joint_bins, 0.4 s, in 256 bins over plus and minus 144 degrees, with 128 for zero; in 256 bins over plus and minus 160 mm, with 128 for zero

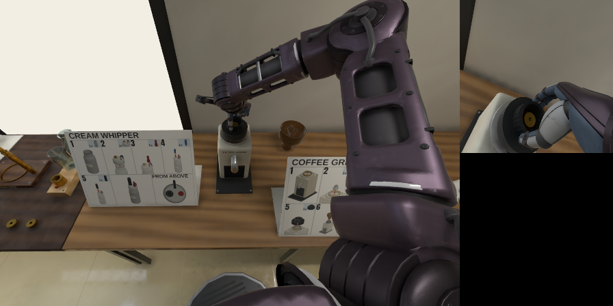R joints 115 34 -137 99 67 -66 114, 561 -224 273, -1 0 -100, 73 -69 -1, 50, tips 13 8 105, 21 71 106, 5 71 105, -8 34 49, -18 33 44. Torso joints 727. Base. Head -22 51. Camera 122 -31 702, 58 -23 -78, -37 -93 0

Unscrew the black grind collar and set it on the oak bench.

121 142 140 129 127 145 82 112 128 128 128 128 128 128 128 128 128 128 128 128 128 129 127 128 128 128 128 128 128
